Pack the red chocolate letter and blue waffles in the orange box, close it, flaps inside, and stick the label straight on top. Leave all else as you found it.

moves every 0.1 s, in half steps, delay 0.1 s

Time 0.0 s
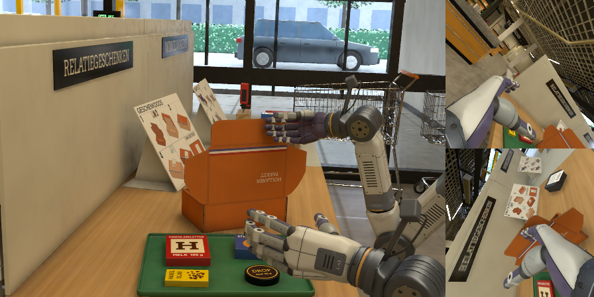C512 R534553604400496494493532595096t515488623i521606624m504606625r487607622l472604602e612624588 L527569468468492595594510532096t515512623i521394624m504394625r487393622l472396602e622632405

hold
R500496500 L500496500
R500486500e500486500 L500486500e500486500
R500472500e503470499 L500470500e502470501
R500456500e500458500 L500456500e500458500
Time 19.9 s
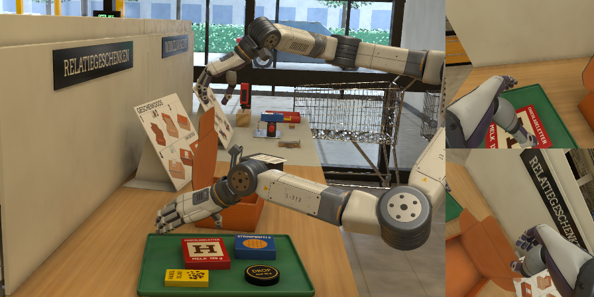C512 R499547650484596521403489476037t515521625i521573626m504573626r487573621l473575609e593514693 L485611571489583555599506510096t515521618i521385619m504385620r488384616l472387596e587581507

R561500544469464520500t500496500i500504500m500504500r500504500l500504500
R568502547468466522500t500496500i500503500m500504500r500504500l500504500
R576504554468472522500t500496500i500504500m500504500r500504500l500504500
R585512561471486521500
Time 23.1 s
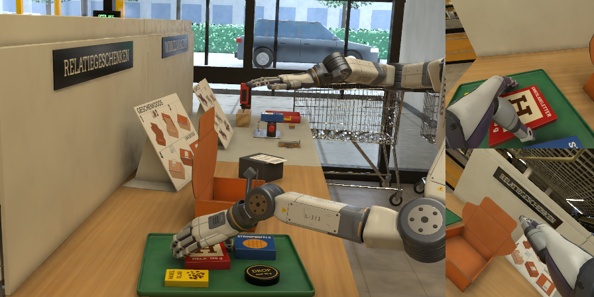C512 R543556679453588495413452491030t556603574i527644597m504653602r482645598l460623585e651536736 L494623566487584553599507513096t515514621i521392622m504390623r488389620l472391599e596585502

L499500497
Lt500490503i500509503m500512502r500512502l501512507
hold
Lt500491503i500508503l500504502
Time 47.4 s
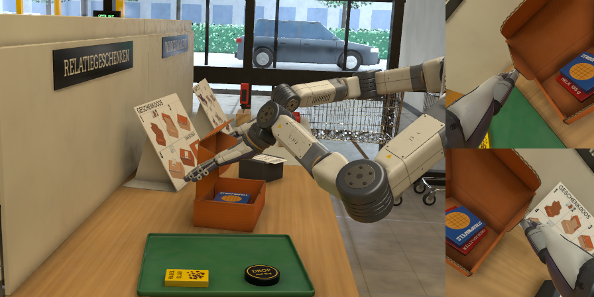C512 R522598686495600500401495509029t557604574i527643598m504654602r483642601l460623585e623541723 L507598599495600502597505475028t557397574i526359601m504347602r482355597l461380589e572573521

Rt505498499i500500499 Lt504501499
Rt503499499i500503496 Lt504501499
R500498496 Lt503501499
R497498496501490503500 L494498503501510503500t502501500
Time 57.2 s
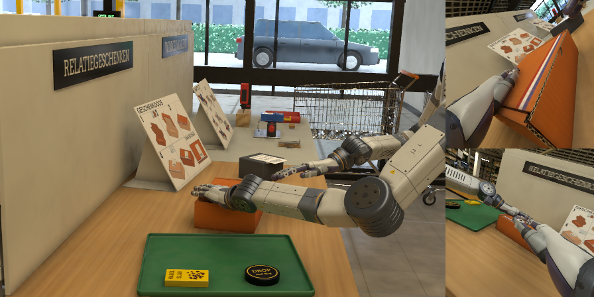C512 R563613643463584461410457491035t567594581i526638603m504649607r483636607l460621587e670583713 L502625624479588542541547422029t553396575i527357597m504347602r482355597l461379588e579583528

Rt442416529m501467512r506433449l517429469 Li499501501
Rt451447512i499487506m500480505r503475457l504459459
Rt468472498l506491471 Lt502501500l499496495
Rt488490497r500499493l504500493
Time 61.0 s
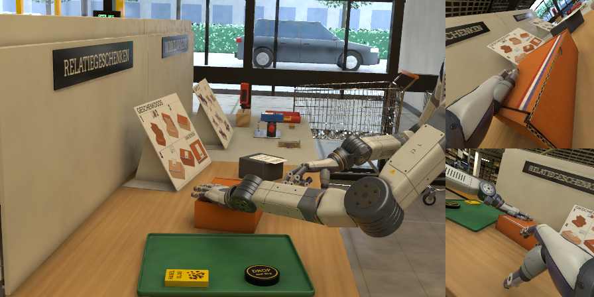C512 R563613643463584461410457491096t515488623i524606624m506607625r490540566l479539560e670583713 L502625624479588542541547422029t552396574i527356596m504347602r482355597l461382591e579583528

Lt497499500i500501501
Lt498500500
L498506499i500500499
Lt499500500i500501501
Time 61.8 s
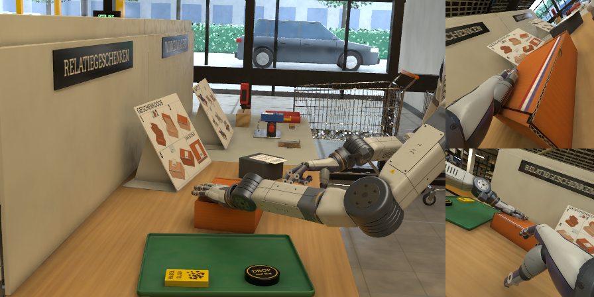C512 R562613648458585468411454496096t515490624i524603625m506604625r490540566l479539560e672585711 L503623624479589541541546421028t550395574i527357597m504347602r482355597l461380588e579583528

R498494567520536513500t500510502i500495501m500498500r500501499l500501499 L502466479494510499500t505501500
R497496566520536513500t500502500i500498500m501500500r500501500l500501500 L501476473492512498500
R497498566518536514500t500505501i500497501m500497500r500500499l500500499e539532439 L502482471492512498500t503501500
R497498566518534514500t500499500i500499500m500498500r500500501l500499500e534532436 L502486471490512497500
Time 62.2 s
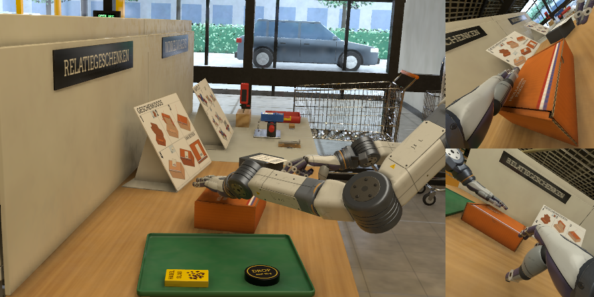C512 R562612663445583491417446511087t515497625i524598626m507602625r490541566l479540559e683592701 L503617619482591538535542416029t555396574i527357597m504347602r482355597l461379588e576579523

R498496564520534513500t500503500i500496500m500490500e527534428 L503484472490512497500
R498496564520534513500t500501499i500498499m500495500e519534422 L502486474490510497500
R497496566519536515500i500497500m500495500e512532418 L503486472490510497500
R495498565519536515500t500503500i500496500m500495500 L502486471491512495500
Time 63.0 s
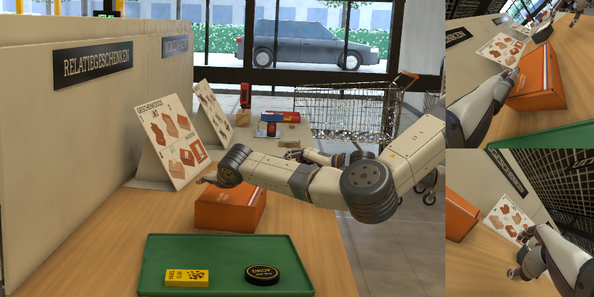C512 R560610692438567541439426530069t515505624i524590625m506589625r490540566l478539559e688604670 L505611607491596528522529407029t555396574i527357597m504347602r482355597l461379588e573572517

R493498564518534512500t500504500i500495500m500495500e466506505 L502486474490512497500
R493496569520534513500t500504500i500496500m500495500e461502527 L502486474490512497500
R493498573520534513500t500510500i500490500m500495500e459502526 L503486472490510497500
R496500580518532514500i500495500m500495500 L503486472490510497500
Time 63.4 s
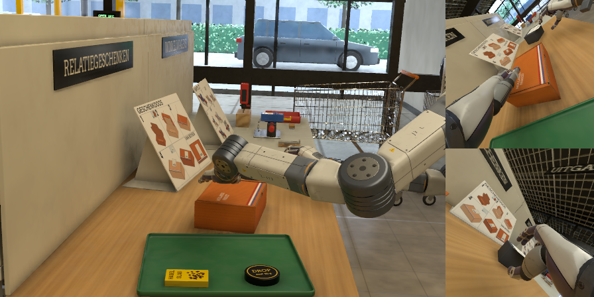C512 R559609707445555563454417532058t515510625i524584626m506582626r490540566l478539559e682605668 L506609601495598521514522403029t555396574i527357597m504347602r482355597l461379588e571568515

R499504583515526510500t500511500i500488500m500489500 L503486472490512497500
R504510586508516506500t500508500i500495500m500495500 L503488472490512497500
R506512574504508502500t500503500i500494500m500494500 L502488479493510496500
R506508540i500499500m500499500 L501492489496506498500
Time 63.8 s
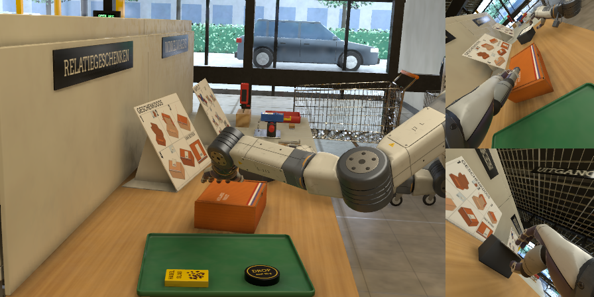C512 R560610724453545575465412531036t515522625i524573626m506574626r490540566l478539559e675605673 L506606595498599515507515401029t555396574i527357597m504347602r482355597l461379588e569565514

R503502511t500505499i500495499m500495499r500500499l501501499
Rt500502500i500498500m500498500l501500500
Rt500504499i500497499m500497499
Rt500499500i500501500m500501500l500500501 L500500500
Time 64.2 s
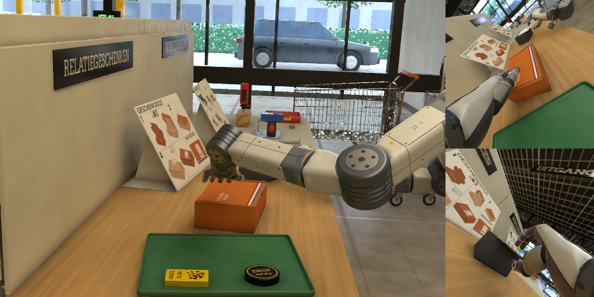C512 R560610727453545576465412531030t515524624i524569625m506570625r490540566l479539559e675605675 L507605594499599514505514401029t555396574i527357597m504347602r482355597l461379588e569564514

hold
R495502504t500499500m500500501
R483502516t500505500i500498500m500497500l500500499
R471500525t500504500i500496500m500495500l501500500
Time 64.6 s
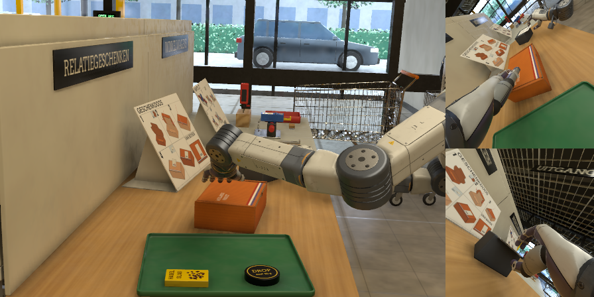C512 R560611728453545576465412531031t515524624i524570625m506570625r490540566l479539560e674605675 L507605594499599514505514401029t555396574i527357597m504347602r482355597l461379588e569564513

R466500530t500504500m500495500l501500500
R471502525t500503500i500496500m500495500r500500501
R484500514t500503500i500496500
R495500504t500499500i500501500m500499500
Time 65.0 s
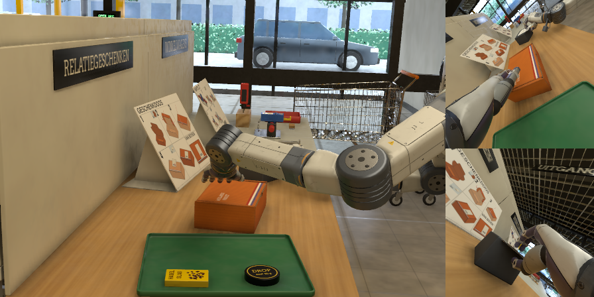C512 R553611733453545576465412531020t516529624i524565625m506563625r490540566l479539559e668604678 L506605594499599514505514401029t555396574i527357597m504347602r482355597l461379588e569564513

Rt500504499i500499500m500497499r500500499l500500499
Rt499503500i500496500m500495500r500500499l499500500
R500500500i500496500r500499500
Rt500502501i500496500m500496500r500500501l500500501
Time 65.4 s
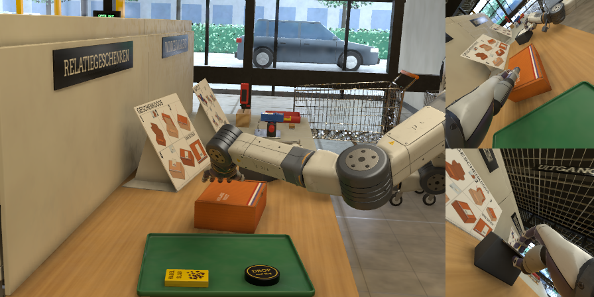C512 R553611733453545576465412531013t515532624i524562625m506559625r490540566l478539559e667604678 L507605594499599514505514401029t555396574i527357597m504347602r482355597l461379588e569564513

Rt500503500i500496500m500495500
Rt500504500i500496500m500495500l501500500
Rt500504500i500495500m500501500
Rt500504500i500501500m500501499
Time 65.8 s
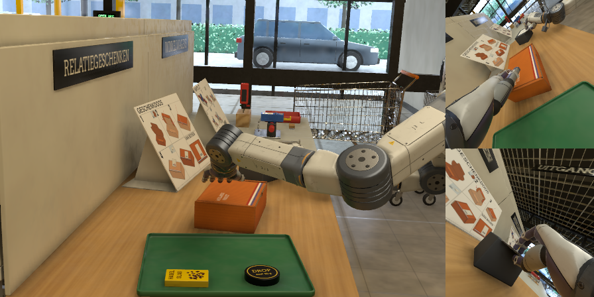C512 R553610733453545576465412531006t515536624i524558626m506556626r490540567l479539560e667604678 L507605594499599514505514401029t555396574i527357597m504347602r482355597l461379588e569564513

Rt500504500i500501500
Rt500504500
Rt500504500
Rt500501499i499497499m500498499r500500499
Rt501505497i499495498m500496498r500500498l500500498
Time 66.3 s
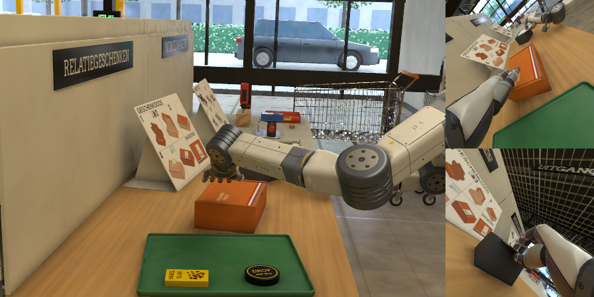C512 R553611733453545576465412531003t515541624i524560626m506558625r490540567l479539560e667604678 L507605594499599514505514401029t555396574i527357597m504347602r482355597l461379588e569564513

Rt501507497i499494498m499495498r500500497l500500497
Rt501507497i499494498r500500497
Rt501508497m499495498r500500497l501501497
Rt501508497i499494498m500494497r500500497
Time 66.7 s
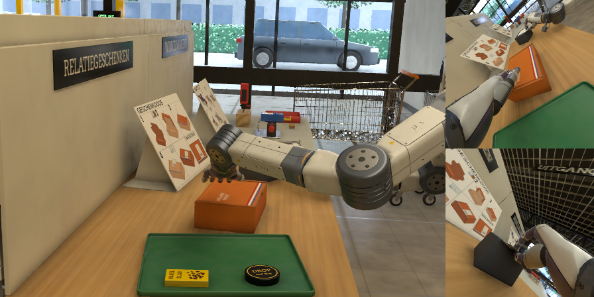C512 R553611734453545576465412531000t515542623i524558625m506557625r490540564l479539557e667604678 L507605594499599514505514401029t555396574i527357597m504347602r482355597l461379588e569564513

Rr500500497l501501498
Ri499493498r500500497l500500498
Rl500500498
Rt500507498r500501497l500500498
Rl500501498
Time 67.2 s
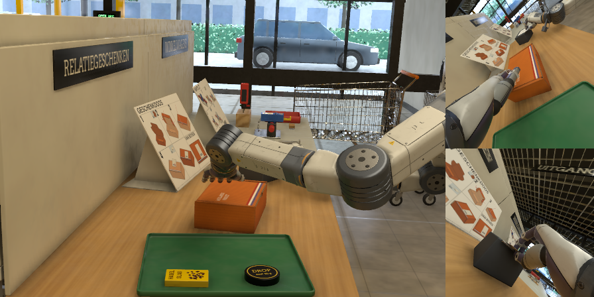C512 R553610734453545576465411531000t515543623i524558625m506556625r490540559l479540553e667604678 L507605594499599514505514401029t555396574i527357597m504347602r482355597l461379588e569564513

hold
Rr499501499
Rl500501499
Rr500501499
R500498500
R500486500
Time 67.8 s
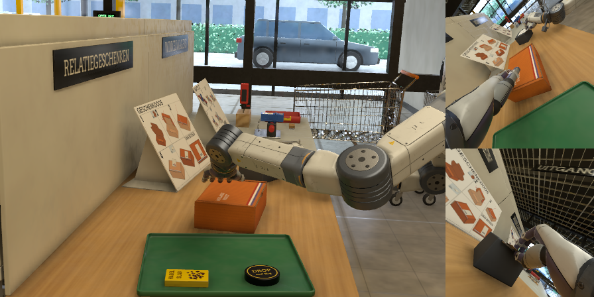C512 R553610734453545576465411531000t515544623i524558625m506556625r490542556l478542551e667604678 L507605594499599514505514401029t555396574i527357597m504347602r482355597l461379588e569564513

R501472498r499501499
R505462496
R509452491
R512446490
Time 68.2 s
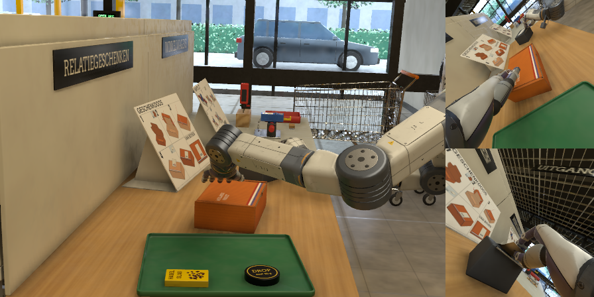C512 R554605733453546576465412531000t515544623i523555625m506555624r490543556l478542551e668604678 L506605594499599514505514401029t555396574i527357597m504347602r482355597l461379588e569564513

R510438490
R508432489
R500434475500496500500
R484448449500490500500e491502495
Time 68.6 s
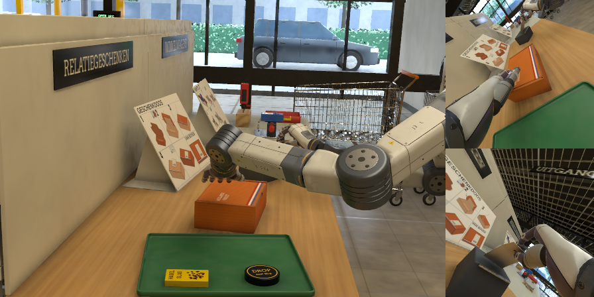C512 R556591731453546576465412531000t515544623i523555625m506555624r489543556l478542551e669605677 L506605594499599514505514401029t555396574i527357597m504347602r482355597l461379588e569564513

R468470420502486501500e484504487
R459490406500484500500e481506476
R455498401500482500500e477506472
R453502400500482500500e475500496
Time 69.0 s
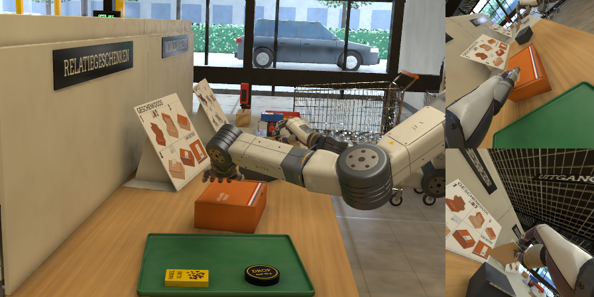C512 R549586714446546571462412528000t515544623i523555625m506555624r489543556l478542551e666605674 L507605594499599514505514401029t555396574i527357597m504347602r482355597l461379588e569564513

R454504399500482500500e472498501
R453502400500480500500e470498502
R454504399500480500500e464496504
R454504399500482500500e458494507
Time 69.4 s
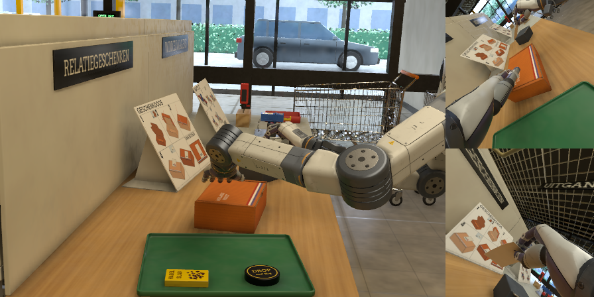C512 R539586693437545563458412522000t515544623i523555625m506555624r489543556l478542551e660606672 L507605594499599514505514401029t555396574i527357597m504347602r482355597l461379588e569564513

R453504400499482502500e452490509
R453502400499480502500e445486514
R453502400500480500500e443484513
R454504399501480498500e439482504
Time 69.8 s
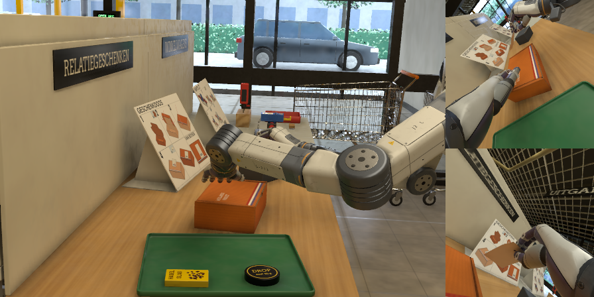C512 R529587672429545554457411516000t515544623i523555625m506555624r489543556l478542551e651604674 L507605594499599514505514401029t555396574i527357597m504347602r482355597l461379588e569564513

R454504399498482499500e443488483
R455502401498482499500e450492467
R461502416500484500500e461494466
R478500452500490500500t500508497m500496499
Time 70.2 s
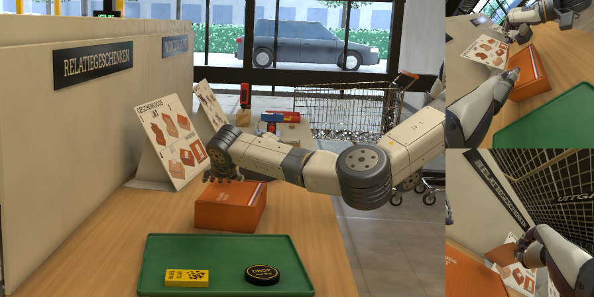C512 R519588651423545545455412511000t515544623i523555625m506555624r489543556l478542551e639601671 L507605594499599514505514401029t555396574i527357597m504347602r482355597l461379588e569564513

hold
hold
hold
hold
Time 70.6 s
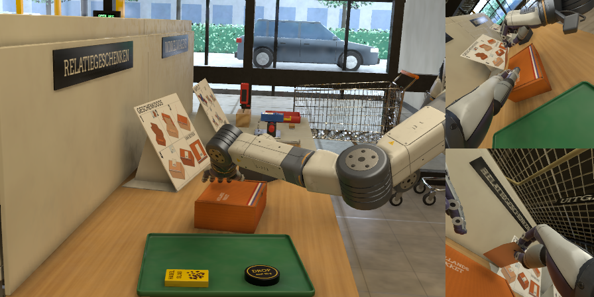C512 R517588647422545543454412510000t515544623i523555625m507555625r489543556l478542551e636600669 L507605594499599514505514401029t555396574i527357597m504347602r482355597l461379588e569564513

hold
R504518497505500498500 L497506514
R509536496511500497500 L494510528
R508542498 L492512536
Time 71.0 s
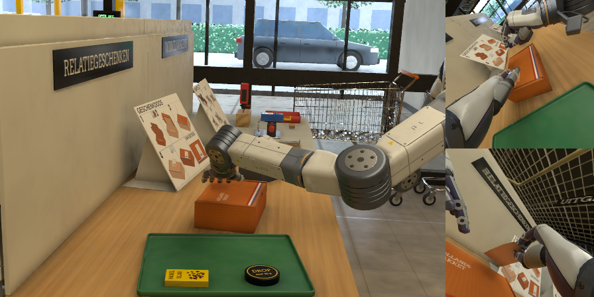C512 R518590646422545544454412507000t515544623i523555625m507555625r489543556l478542551e636601669 L506606596499599514505514401029t555396574i527357597m504347602r482355597l461379588e568564514

R504536500505500496500 L492510536
R505532498499500486500 L493510535
R511530497495500475500 L494510533e489496526
R514530496494500469500 L495512536
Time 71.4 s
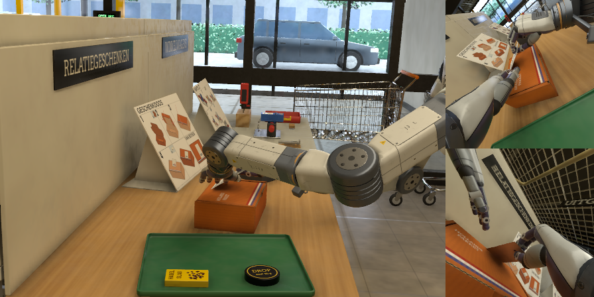C512 R519598646425549545447415506000t515544623i523555625m507555625r489543556l478542551e639601668 L505608603499599514505514401029t555396574i527357597m504347602r482355597l461379588e566565521

R513530498493500467500 L493510535
R510530498494500465500m499495498 L493512535
R508528498494500465500 L494512537
R505518498496500478500 L503516554
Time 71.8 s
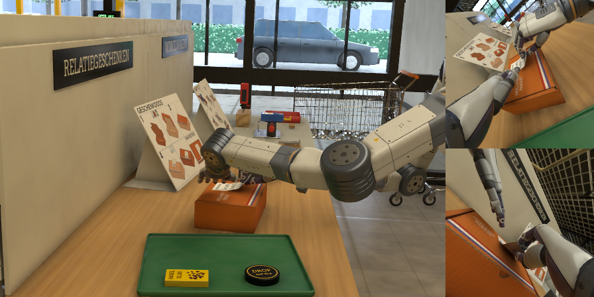C512 R522605646440568542429431510000t515543623i523555625m506554624r489543556l478542551e640602666 L503611611500599514505514401029t555396574i527357597m504347602r482355597l461379588e564565527

L512520567
L515524565
R500500500499500497500t500506498i499497499m500497498e494496506 L512530550
R496496503497500485500t500502500i500499500m500499500e476488515 L507532526
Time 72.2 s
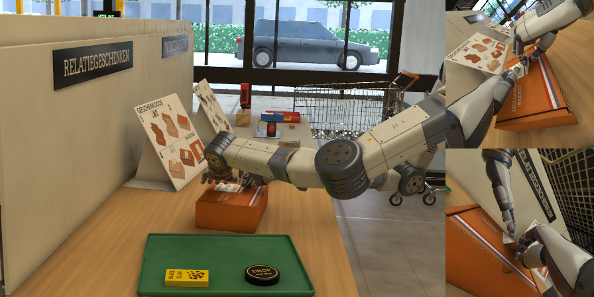C512 R523607645444572541424436510000t515543623i523555625m506554625r489543556l478542551e639602665 L505615623500599514505514401029t555396574i527357597m504347602r482355597l461379588e564566537

R492492502493500471500t500499500i500501500m500501500e456478519 L501530507
R489490503492500464500t500497500i500503500m500503500e448476513 L500522500
R487492502489498465500t500500499i500500499m500500499e448472513 Lm499502502r500499499
R489496503484496466500t500499500i500502500m500502500e450470521 Lm499502503
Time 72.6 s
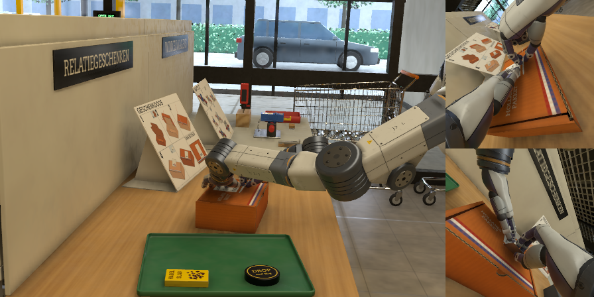C512 R522606646457582538415450513000t515542624i523557625m506556625r489543556l478542551e632599668 L506619625499599516505516401031t555396574i527356596m505344599r482354596l461379588e565568540

R491498504478494468500t500493500i500506500m500506500r500500501l500500501e455468530
R496502503477494470500t500487501i500507501m500508501r500499504l500498504e462468534 Lr500501501
R501502503482496474500t501487501i500504501m500505501r500499503l500499503e470472531 Lm499505506r501502502
R513500500488498484500t501486500i500504500m500505500r500498506l501498505 Li499502502r501501501
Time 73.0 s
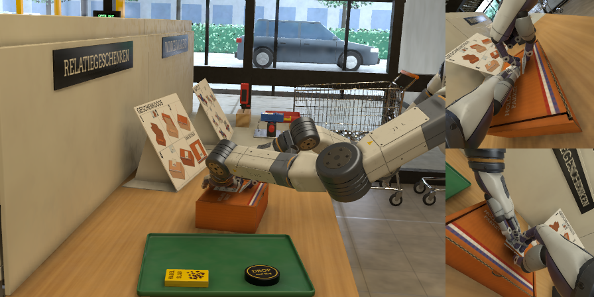C512 R521606646478595523405474515014t515533624i523563625m506563625r490542558l478541553e623593673 L506619625499599517505517402032t555396574i527356596m505343598r482353596l461379588e565569540

R527498501495498497500t500487500i500504500m500504500r500500504l500500503 Lm499506507r500502501
R542496511500500513500t499488500r500500504l500500503 Lm498507508r499503502
R549494526501502528500t499489500l501500502 Li498502503m497507509r499502502
R551496541502504535500t499498500r500500502e585526550 Lm496508509r500500501
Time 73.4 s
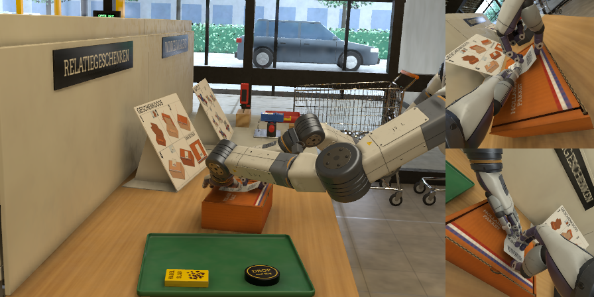C512 R527605647476595520405473515031t515521624i523567625m506567625r490541563l478540557e625593678 L506619626499599517504517402031t555396574i527356596m507344599r483356598l461379588e565569540

R549498544503504538500t500505500r500500502e589520550 Lm496507508
R546498545504504539500t500507501l500500501e593516543 Lm496506507r500499500
R544498541504504536500r500499501e589512534 Lm496507508
R527498526502502522500l500499501e558506519 Lm495509509
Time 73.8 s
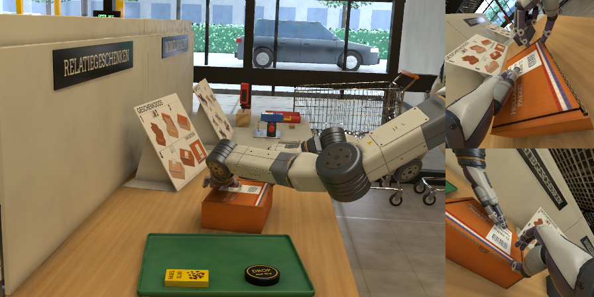C512 R536604655455586523414451516028t515523624i523567625m506567625r490541565l479540559e644597687 L506619626499599517504517402031t555396574i526356597m506344599r482355598l461379588e565569540

Re522502505 Li500502502m495509510r500499498
Rt500501500 L496512495m495509509
R496504500500500500500 Lm496509509
Lr500499498
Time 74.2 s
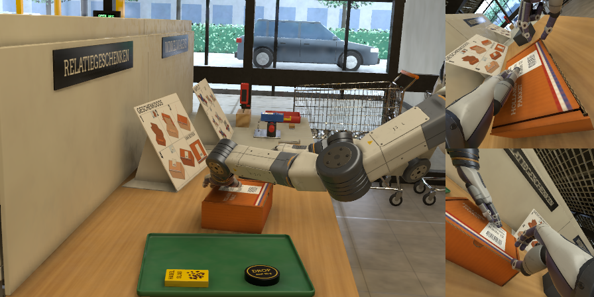C512 R539603658447581524420443517026t515526625i523567625m506567625r490540566l478539560e651598690 L506619626499599517504517402030t555396574i526357597m505345600r483356599l460379588e565568540

Lm495510510
R502510501
R511530501 Li501501502m495510510l500501500
R508538502 L509514491
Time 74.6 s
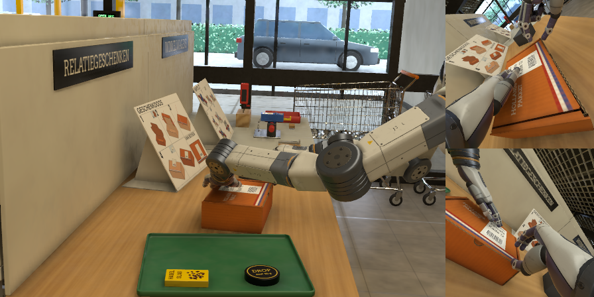C512 R539604658447581524420443517026t515526625i523567625m506567625r490540566l478539560e652598690 L506618626499598517504517402030t555396574i526357597m505346600r483357600l460379588e565568540

R491528504 L532514487i501501501m495510511
R482516504 L550514483m497511511r500497496l499496495
L561514483i501502501r502497496
R493504501 L566516483i501500499m504510510r502498496
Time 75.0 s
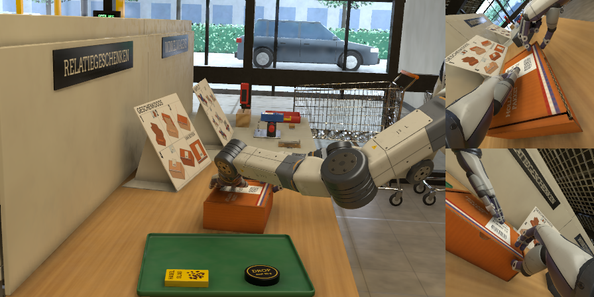C512 R539609659447581524420443517028t514524625i523567625m506567625r490540566l478539560e653599689 L512618624498598517506517402028t555396574i526358599m496347602r481356599l461381590e567570535

L564516486m506509510r501497495e515506454
Rt502503499 L564516486m507509509r500497496
Rt502504499 L564516486i502499497m508508509r499498497
L564514486i502499497m509508509
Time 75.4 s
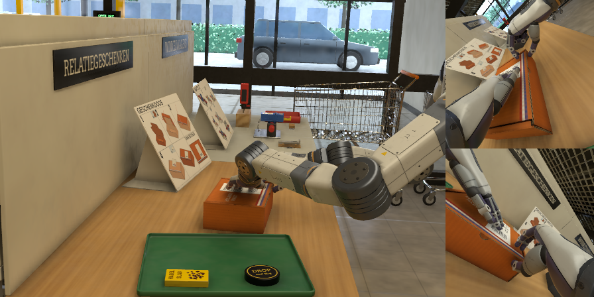C512 R539609659447581524420443517028t514524624i523567625m506567625r490540566l478539560e653599689 L523618622498598517507518402028t555396574i526359600m497348603r483356599l461380589e571573524

Rt503505500 L562512485i502498496
Rt503505500 L552496487i501498495m506508508r500498497
Rt503506500 L534472487i500497495m507508508r500497496
L516466488i499499497m506508507
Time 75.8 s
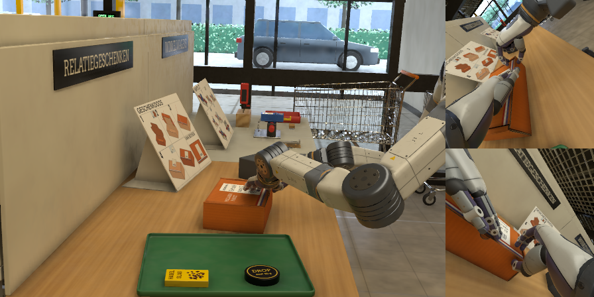C512 R539610659447581524420443517026t515526624i523567625m506567625r490540566l478539560e653599689 L536617619498599516506516402027t555396574i528358598m503351607r482357600l461380588e574574517

R497502501 L503476495i499499500m502499499
Li500500501m498493493r500498497
R500500500 Lm497492492r500497496
Rt501500500 Lr500498497
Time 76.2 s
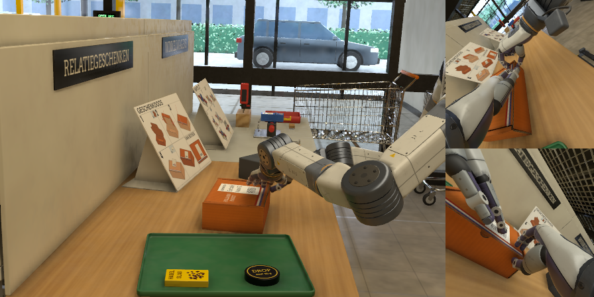C512 R539610659447581524420443517023t516529624i523567625m506567625r490540566l478539560e653599689 L537613618499599514505514401028t555396574i527356597m506350606r482357600l460379588e574572515

R503494499t501499500i500501500m500501500 L498496495m499498497r500497496
R516466500t501498500e501494514 L493474471r500498497
R531434505t500494500i500505500m500506500e505488525 L483450446r500497496
R531420528t499493500e504480539 L477448424
